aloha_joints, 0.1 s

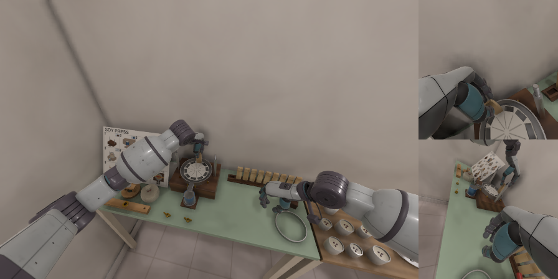R joints 50 69 -59 126 63 -47 2, 506 -214 132, 0 0 -100, 62 79 0, 19, tips 21 38 153, 34 78 155, 9 78 154. L joints 56 35 -45 103 29 -77 39, 753 133 174, 3 -1 -100, -99 12 -4, 17, tips 21 -39 153, 33 -76 154, 9 -77 154. Torso joints 534. Base. Head 6 38. Camera 157 9 744, 78 8 -62, 11 -99 0
[0.980, 0.607, -0.792, 1.805, 0.512, -1.346, 0.689, 0.15, 0.021, -0.039, 0.153, 0.033, -0.076, 0.154, 0.009, -0.077, 0.154, 0.878, 1.210, -1.023, 2.202, 1.097, -0.819, 0.034, 0.16, 0.021, 0.038, 0.153, 0.034, 0.078, 0.155, 0.009, 0.078, 0.154, 0.534, 0.000, 0.000, 0.000, 0.106, 0.667]

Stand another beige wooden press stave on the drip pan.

[0.981, 0.607, -0.792, 1.806, 0.513, -1.348, 0.689, 0.17, 0.021, -0.038, 0.153, 0.033, -0.077, 0.154, 0.009, -0.079, 0.154, 0.878, 1.209, -1.020, 2.203, 1.090, -0.822, 0.047, 0.18, 0.021, 0.036, 0.153, 0.034, 0.080, 0.155, 0.009, 0.080, 0.154, 0.534, 0.000, 0.000, 0.000, 0.106, 0.668]
